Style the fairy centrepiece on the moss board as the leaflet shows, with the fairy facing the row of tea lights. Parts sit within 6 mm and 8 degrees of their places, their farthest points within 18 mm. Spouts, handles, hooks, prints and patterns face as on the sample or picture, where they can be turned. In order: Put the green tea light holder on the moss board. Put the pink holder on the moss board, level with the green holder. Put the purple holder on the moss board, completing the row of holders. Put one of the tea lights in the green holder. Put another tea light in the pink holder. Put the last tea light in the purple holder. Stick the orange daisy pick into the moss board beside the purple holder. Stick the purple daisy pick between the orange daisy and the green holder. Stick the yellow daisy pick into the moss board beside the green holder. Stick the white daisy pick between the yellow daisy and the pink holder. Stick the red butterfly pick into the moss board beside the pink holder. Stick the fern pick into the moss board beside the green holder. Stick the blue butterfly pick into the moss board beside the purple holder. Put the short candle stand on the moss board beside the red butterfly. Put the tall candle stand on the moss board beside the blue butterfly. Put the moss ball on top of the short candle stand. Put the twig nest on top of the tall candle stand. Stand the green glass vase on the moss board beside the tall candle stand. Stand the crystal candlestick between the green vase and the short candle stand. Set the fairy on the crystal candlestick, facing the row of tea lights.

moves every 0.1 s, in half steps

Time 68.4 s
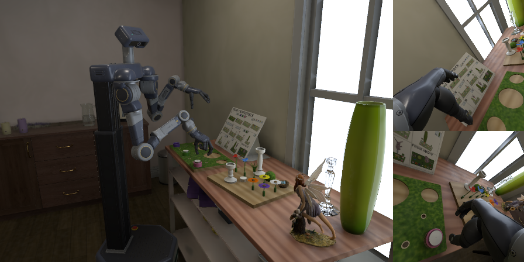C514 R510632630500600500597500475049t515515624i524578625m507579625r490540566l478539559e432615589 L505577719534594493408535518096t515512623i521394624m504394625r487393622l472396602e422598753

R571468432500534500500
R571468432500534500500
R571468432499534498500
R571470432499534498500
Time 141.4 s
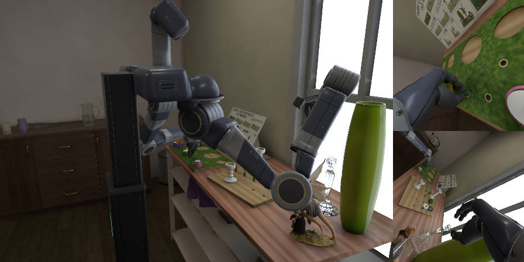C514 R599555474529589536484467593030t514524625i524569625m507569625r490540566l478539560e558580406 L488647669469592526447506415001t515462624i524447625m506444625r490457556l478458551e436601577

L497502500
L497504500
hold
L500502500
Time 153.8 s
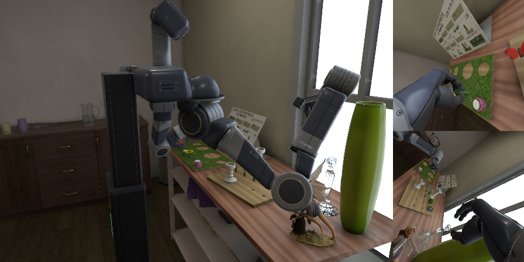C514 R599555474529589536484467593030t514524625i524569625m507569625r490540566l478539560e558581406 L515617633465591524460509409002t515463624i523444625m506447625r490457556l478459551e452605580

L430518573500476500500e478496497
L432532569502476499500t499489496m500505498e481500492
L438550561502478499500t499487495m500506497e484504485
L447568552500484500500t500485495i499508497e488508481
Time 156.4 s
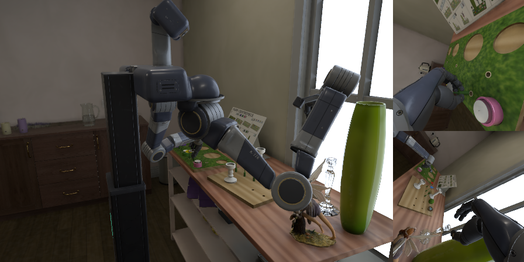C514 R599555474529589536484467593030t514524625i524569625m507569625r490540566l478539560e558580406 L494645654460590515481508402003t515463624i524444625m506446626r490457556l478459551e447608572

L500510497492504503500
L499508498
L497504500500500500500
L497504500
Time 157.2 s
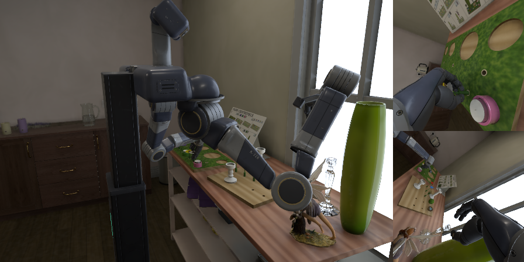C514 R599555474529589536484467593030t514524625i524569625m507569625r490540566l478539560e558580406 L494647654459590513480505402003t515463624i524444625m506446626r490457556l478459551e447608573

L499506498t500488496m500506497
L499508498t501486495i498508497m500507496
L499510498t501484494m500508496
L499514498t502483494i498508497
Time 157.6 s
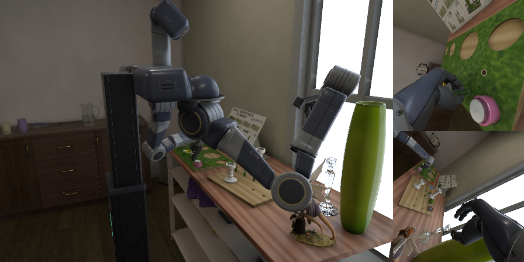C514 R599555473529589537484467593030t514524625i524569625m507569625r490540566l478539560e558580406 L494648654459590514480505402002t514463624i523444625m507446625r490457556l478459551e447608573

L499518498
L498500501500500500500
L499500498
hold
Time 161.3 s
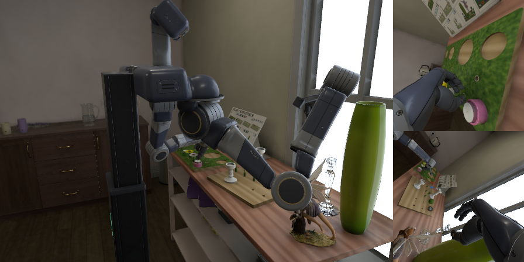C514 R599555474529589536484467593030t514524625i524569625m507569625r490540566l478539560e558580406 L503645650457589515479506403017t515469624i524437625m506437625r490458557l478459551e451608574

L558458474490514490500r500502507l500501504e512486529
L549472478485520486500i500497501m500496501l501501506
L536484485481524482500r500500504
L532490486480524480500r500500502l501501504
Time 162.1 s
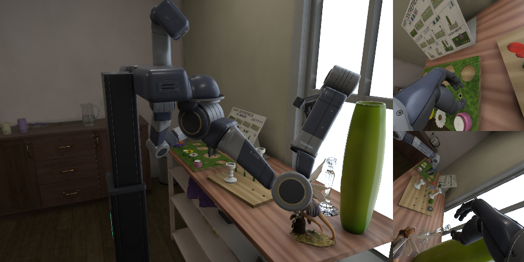C514 R599555474529589536484467593030t514524625i524569625m507569625r490540566l478539560e558580406 L522639642484599500445491417029t515475624i524432625m506431626r490459565l479461559e451605579

L532496486481524482500
L532496486481524482500
L532496486481524482500
L532498486481524482500
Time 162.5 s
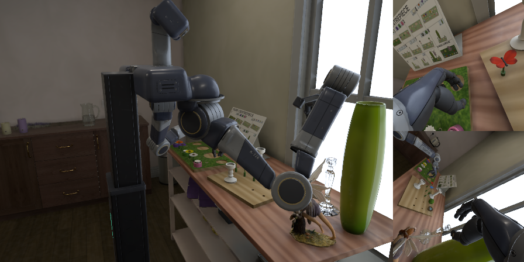C514 R599555474529589536484467593030t514524625i524569625m507569625r490540566l478539560e558580406 L530638638497599487430488430029t515475624i524432625m506431626r490460566l479461559e452603582

L534498485480524480500
L532498483480524480500
L531498484481524482500e510484523
L532502483481526482500
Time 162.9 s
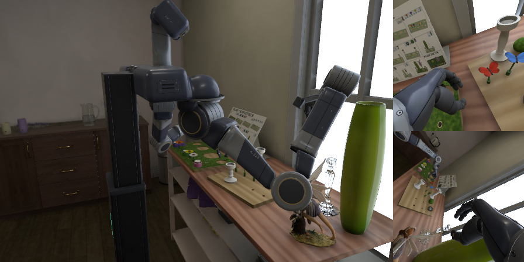C514 R599555474529589536484467593030t514524625i524569625m507569625r490540566l478539560e558580406 L538638635506596472416490446029t515475624i524432625m506431626r490460566l479461559e454601586

L532502483481526482500
L531504482480524480500
L530506480481522482500
L529508478482520483500
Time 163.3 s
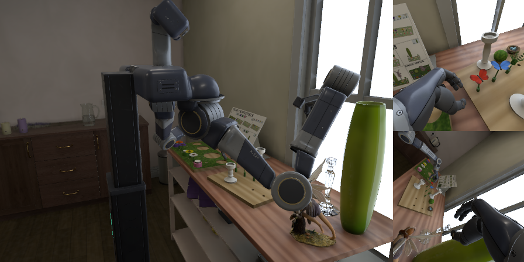C514 R599555474529589536484467593030t514524625i524569625m507569625r490540566l478539560e558580406 L546639630513589457407496464029t515475624i524432625m506431626r490460566l479461559e459598590

L526510478486518485500
L522514476491512492500
L516516475495506496500
L510512483498502497500
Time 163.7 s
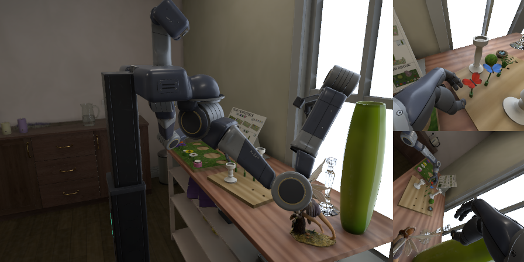C514 R599555474529589536484467593030t514524625i524569625m507569625r490540566l478539560e558580406 L550642625514585450404499472029t515475624i524432625m506431626r490460566l479461559e464598590

L504506489
L501502494
hold
L499500498
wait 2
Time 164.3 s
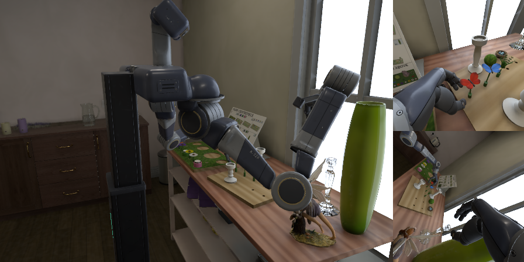C514 R599555474529589536484467593030t514524625i524569625m507569625r490540566l478539560e558580406 L551643624515585450404500472029t515475624i524432625m506431626r490460566l479461559e464599589

hold
L498506491m500501500
L501514484
L503518480503500500500
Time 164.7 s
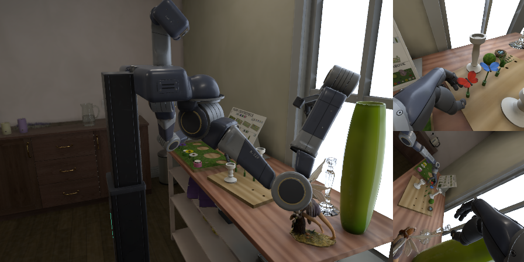C514 R599555474529589536484467593030t514524625i524569625m507569625r490540566l478539560e558580406 L551645622515585450404500472028t515475624i524432625m506432626r490460566l479461559e464600588

L503520480
L504520479
L504518479
L502514483
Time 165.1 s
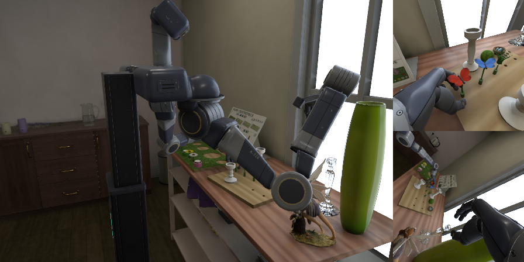C514 R599555474529589536484467593030t514524625i524569625m507569625r490540566l478539560e558580406 L552650618514586451404500472028t515475624i524432625m506432626r490460566l479461559e464603585

L502510489
L501504494
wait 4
L497498500
hold
hold
L497500500
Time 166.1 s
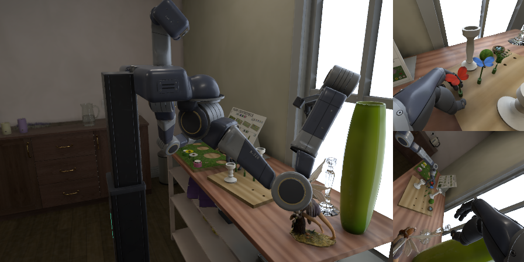C514 R599555474529589536484467593030t514524625i524569625m507569625r490540566l478539560e558580406 L553651617514586451404500472028t515475624i524432625m506432626r490460566l479461559e464603584

hold
hold
R493490488503504500500
R488482474506510501500
R486482471506516501500
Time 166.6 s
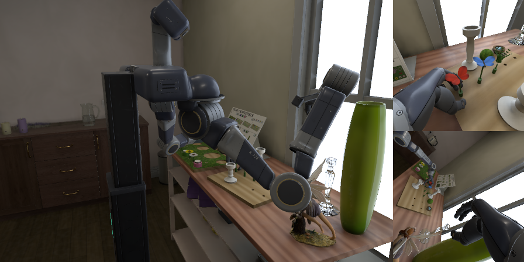C514 R598553471530588537487465593030t514524625i524569625m507569625r490540566l478539560e557581405 L553651617514586451404500472028t515475624i524432625m506432625r490460566l479461559e464603584

R487482472508522501500
R485482474512528503500
R486482471514532502500
R486480471514534502500
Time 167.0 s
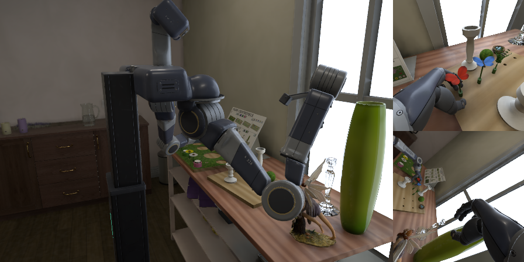C514 R596549465536585538507457590030t514524625i524569625m507569625r490540566l478539560e552584402 L553651617514586451404500472028t515475624i524432625m506432625r490460566l479461559e464603584

R486480471514534502500
R486480471515534504500
R486480471515532504500
R487480472514532502500
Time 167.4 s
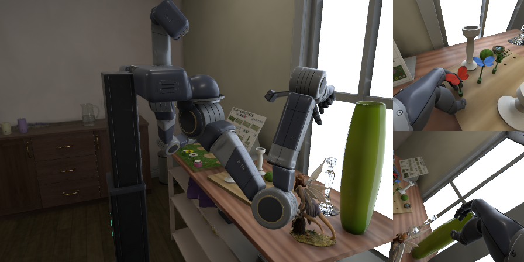C514 R593545459544582537530448580030t514524625i524569625m507569625r490540566l478539560e546587400 L553651617514586451404500472028t515475624i524432625m506432625r490460566l479461559e464603584

R487480472512534503500e481500482
R484480472512534503500
R484480472514532502500
R487480472514532502500
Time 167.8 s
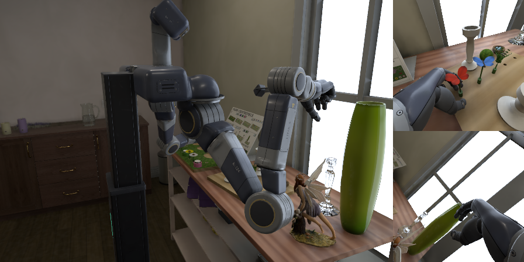C514 R591540453551579533550441564030t514524625i524569625m507569625r490540566l478539560e542587396 L553651617514586451404500472028t515475624i524432625m506432625r490460566l479461559e464603584

R487480472514534502500
R486480471514534502500
R485482474515532504500
R486482475512528503500
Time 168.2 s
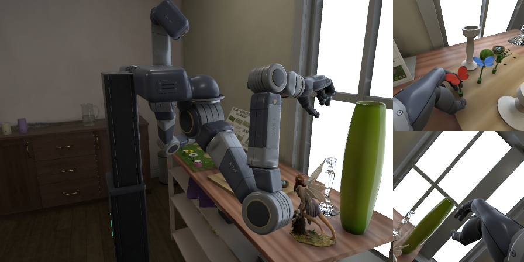C514 R588536446557577528565437542030t514524625i524569625m507569625r490540566l478539560e541585393 L553651617514586451404500472028t515475624i524432625m506432625r490460566l479461559e464603584

R486482475510524503500
R488482474507516502500
R489484476503510500500
R492490486
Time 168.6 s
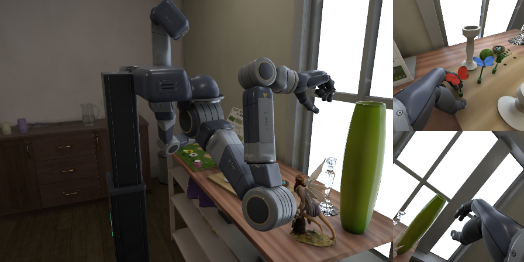C514 R586532441560576524571436529030t514524625i524569625m507569625r490540566l478539560e541581389 L553651617514586451404500472028t515475624i524432625m506432625r490460566l479461559e464603584

R496496495500502500500
hold
R497500500
hold
hold
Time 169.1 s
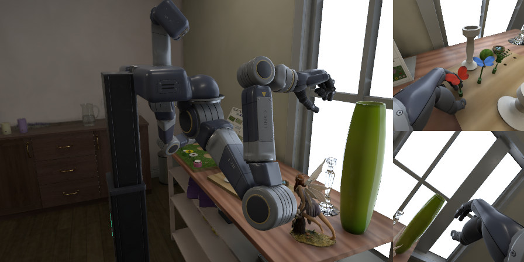C514 R586532440560577524571436528030t514524625i524569625m507569625r490540566l478539560e541580389 L553651617514586451404500472028t515475624i524432625m506432625r490460566l479461559e464603584

hold
R496498498
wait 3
Lt500496501i500505500m500505500
hold
Lt500496500i500506500m500506500
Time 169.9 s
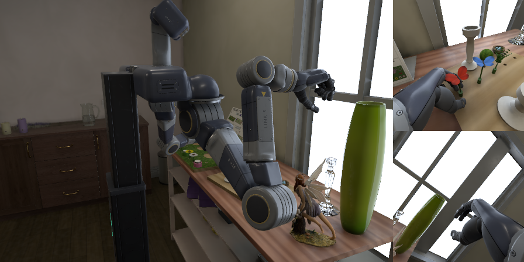C514 R586532440560577524571436528030t514524625i524569625m507569625r490540566l478539560e541580389 L553651617514586451404500472023t515473625i524435626m506435626r490460566l479461559e464603584

Lt500494500i499506500m500506500
Lt500494500i499506500m500506500
Lt500495500i500506500m500506500
Lt500495500i500506500m500506500
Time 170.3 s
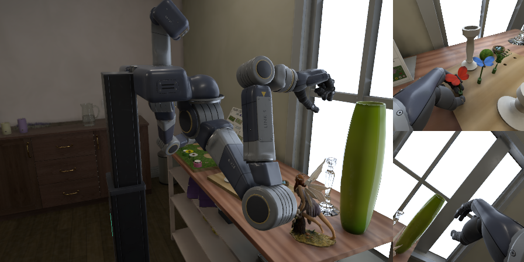C514 R586532440560577524571436529030t514524625i524569625m507569625r490540566l478539560e541580389 L553651617514586451404500472010t515467625i523442626m506442626r490460566l479461559e464603584

Lt500494500i500506500m500506500
Li500506499m500501499
Lt501493497i499504498m500504497
Lt502486495i498506497m499507496r500500497l500499498
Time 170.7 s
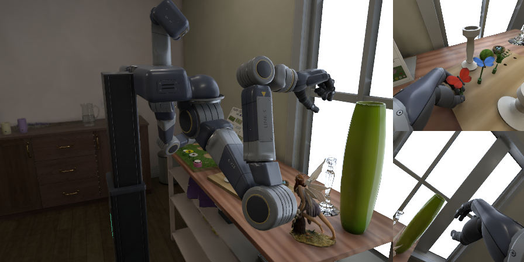C514 R586532440560577524571436529030t514524625i524569625m507569625r490540566l478539560e541580389 L553651617514586451404500472005t515465625i525445626m506444626r490460566l479461559e464603584

Lt502483493i498507496m499509496l501500497
L499494498t502487496i498506498m499508497l501499497
L499484498t502488496r500500497l501499497
L497472500t502489496m500508496e493492510
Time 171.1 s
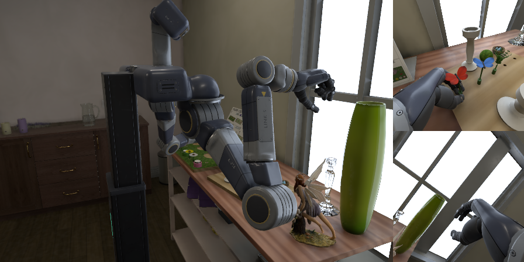C514 R586532440560577524571436529030t514524625i524569625m507569625r490540566l478539560e541580389 L553650617514586451404500472003t514463624i524445626m505444626r490460562l479460556e464603584

L497462500i499507497r500500497l500500498
L497458500i499507497r500499497l500500498
L499460498
L499472498m500507497r500499497l500499498
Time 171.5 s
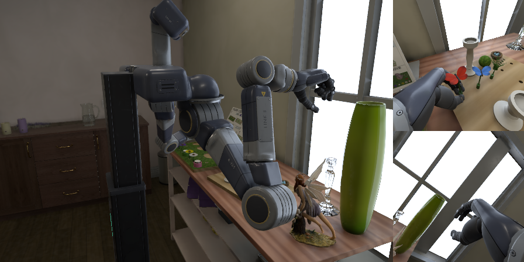C514 R586532440560577524571436529030t514524625i524569625m507569625r490540566l478539560e540580389 L553641617514586451404500472003t514464624i524445625m506445625r490459559l479460553e462602586

L499488498
L498496501
Lr500499499l500499499
hold
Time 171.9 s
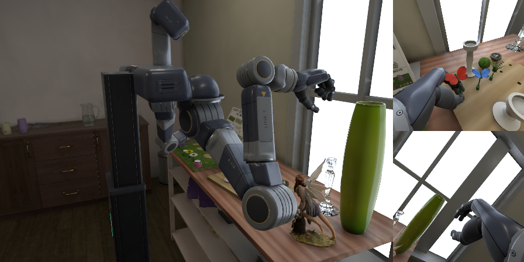C514 R586532440560577524571436529030t514524625i524569625m507569625r490540566l478539560e541580389 L553640617514586451404500472004t514464624i524445625m506444626r490459557l478459552e462601586

B500502500
Lr500499499l500500499 B500506500
B500513500
B500520500
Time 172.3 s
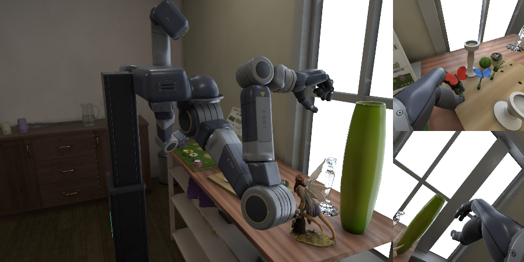C514 R585532442560577524571436528030t514524625i524569625m507569625r490540566l478539560e539580391 L552640619514586451404500472004t514464624i524445625m506444626r490458556l478458551e461601589

B500527500
B500533500
B500539500
B500544500
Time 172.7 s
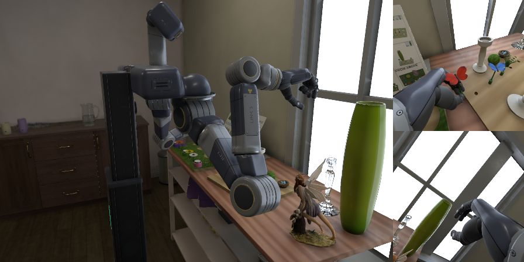C514 R580532456560577524571436529030t514524625i524569625m507569625r490540566l478539560e534580404 L546640633514586451404500472004t514464624i524445625m506444626r490457556l478458551e456601602

B500549500
B500554500
B500558500
B500561500
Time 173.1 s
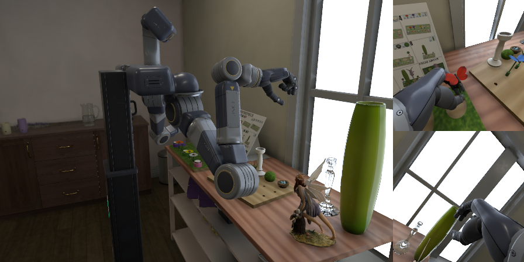C514 R571532477560577524571436528030t514524625i524569625m507569625r490540566l478539560e525580426 L538640654514586451404500472004t514464624i524445625m506444626r490457556l478458551e447601624

B500564500
B500567500
B500568500
B500569500
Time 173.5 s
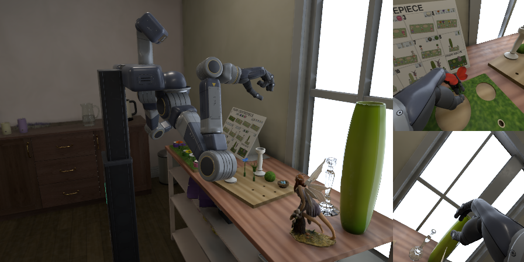C514 R560532505560577524571436528030t514524625i524569625m507569625r490540566l478539560e515580453 L527640682514586451404500472004t514464624i524445625m506444626r490457556l478458551e436601651

B500570500
B500570499
Lt503488496 B500568499
B500566500
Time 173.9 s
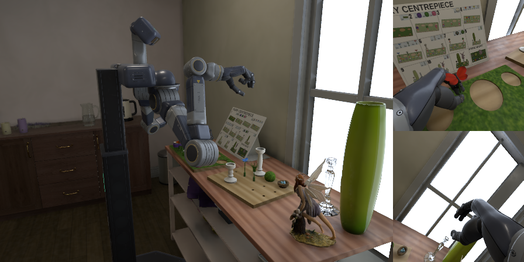C514 R548532534560577523571436528030t514524625i524569625m507569625r490540566l478539560e503580482 L515640711514586451404500472004t515464624i524445625m506444626r490457556l478458551e425601680

B500564500
B500561500
B500558500
B500554500
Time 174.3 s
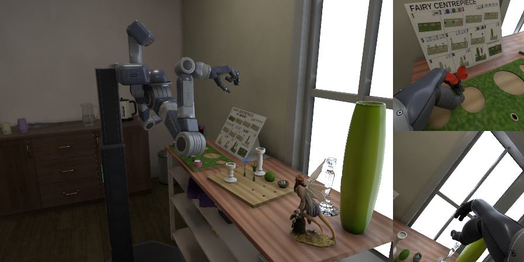C514 R538532559560577523571436528030t514524625i524569625m507569625r490540566l478539560e493580507 L505640736514586451404500472004t515464624i524445625m506445626r490457556l478458551e414601705

B500549500
B500543500
B500538500
B500532500
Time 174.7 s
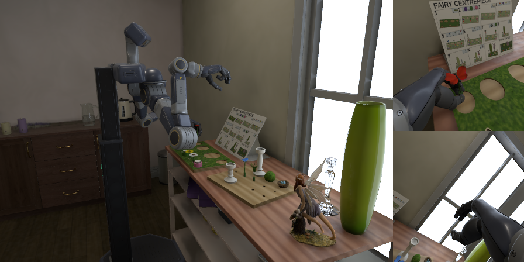C514 R531532578560577523571436529030t514524625i524569625m507569625r490540566l478539560e485580526 L498640755514586451404500472004t515464624i524445625m506445626r490457556l478458551e407601724

B500526500
B500520500
B500513500
B500506500
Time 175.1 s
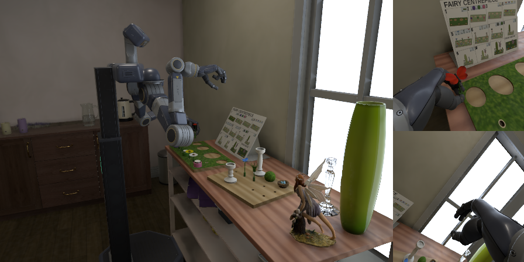C514 R527532587560577523571436529030t514524625i524569625m507569625r490540566l478539560e482580534 L494640763514586451404500472004t515464624i524445625m506445626r490457556l478458551e404601732

hold
hold
hold
hold
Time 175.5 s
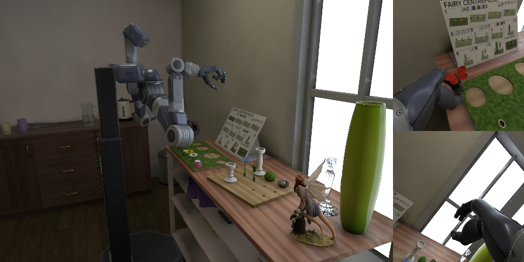C514 R528532586560577524571436528030t514524625i524569625m507569625r490540566l478539560e482580535 L495640763514586451404500472004t515464624i524445625m506445626r490457556l478458551e404602732

hold
hold
hold
hold
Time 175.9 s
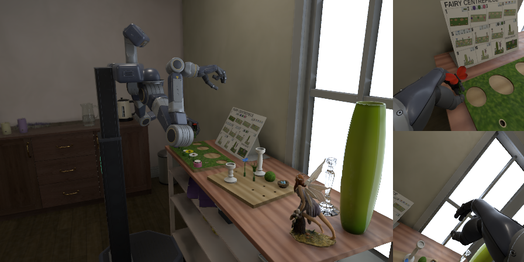C514 R527532586560577523571436528030t514524625i524569625m507569625r490540566l478539560e482580535 L494640763514586451404500472004t515464624i524445625m506445626r490457556l478458551e404601732

hold
hold
L499490498
L499478498
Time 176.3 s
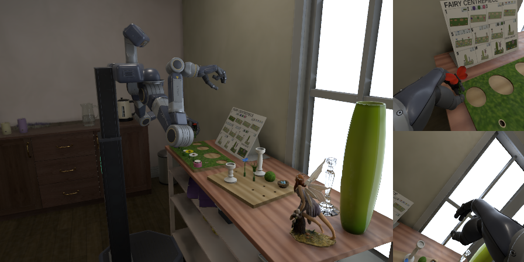C514 R527532586560577523571436528030t514524625i524569625m507569625r490540566l478539560e482580535 L495639763514586451404500472004t515464624i524445625m506445626r490457556l478458551e404601732

L498466497
L498458491
L504466465
L509482436500502500500
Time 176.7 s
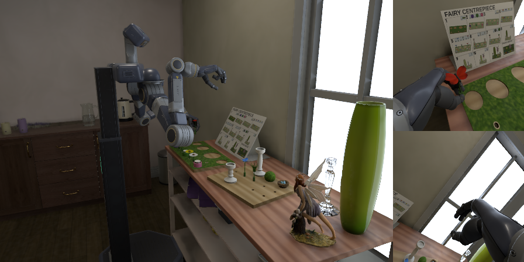C514 R527532586560577523571436528030t514524625i524569625m507569625r490540566l478539560e482580535 L495632760514586451404500472004t515464624i524445625m506445626r490457556l478458551e402602732

L512498413500504500500
L516506401500504500500t502487495i498507497m499508495e493528458
L516508398500504500500t502485495i498508497m499509495e495526456
L516508398498506501500t502483494i498509497m499510495e500524453
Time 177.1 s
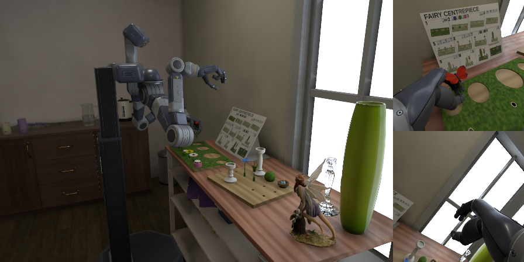C514 R527532586560577523571436528030t514524625i524569625m507569625r490540566l478539560e482580535 L498633739513586451403500474003t515464624i524445625m506445625r490457556l478458551e401608722

L516508398497506500500e502524453
L516508398499506498500t502486495i498508497m500508496e501522452
L516508398500506500500t502489496i498506497m500507496e504520452
L516508398500506500500e507518452
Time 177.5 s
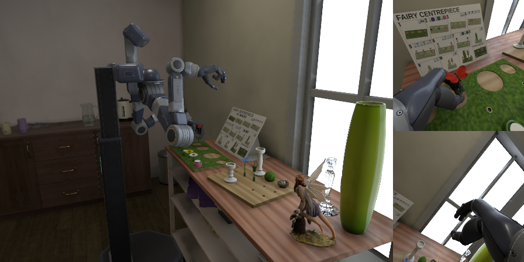C514 R527532586560577523571436528030t514524625i524569625m507569625r490540566l478539560e482580535 L502634717511586450402500479003t515464624i524446625m506445625r490457556l478458551e402613711

L516510398500504500500e505516454
L516510398500504500500m500507497e506512458
L514508399500506500500e505508464
L514508399500506500500e506506471
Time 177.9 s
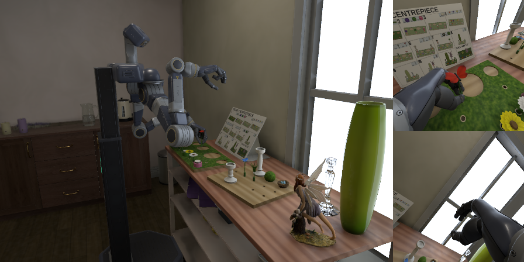C514 R527532586560577523571436528030t514524625i524569625m507569625r490540566l478539560e482580535 L506637694508586450402499483004t515464624i524445625m506445625r490457556l478458551e403616702

L514510399500504500500e508504481
L514508399499504498500
L514508399499506498500
L516510401
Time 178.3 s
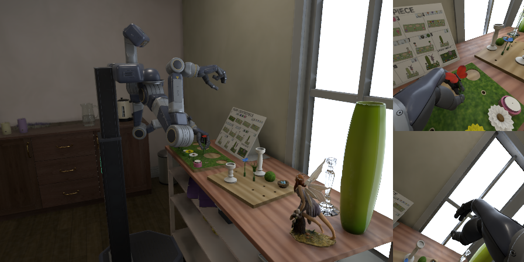C514 R527532586560577523571436528030t514524625i524569625m507569625r490540566l478539560e482580535 L510639671507586449401500486004t515464624i524445625m507445625r490457556l478458551e405616699

L514510415500502500500t501488496
L510510430500502500500t501486496i498508497m499508496
L507514450t502484495i498509497m499509496
L503518468t501489497i498507498m499507497
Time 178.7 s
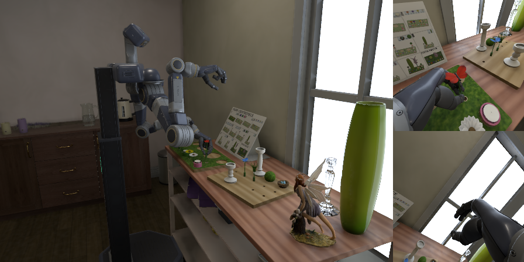C514 R528532586560577523571436528030t514524625i524569625m507569625r490540566l478539560e482580535 L513642655505586449401499488003t515463624i524445625m506445625r490457556l478458551e411616703

L501514484
L498510494
hold
hold
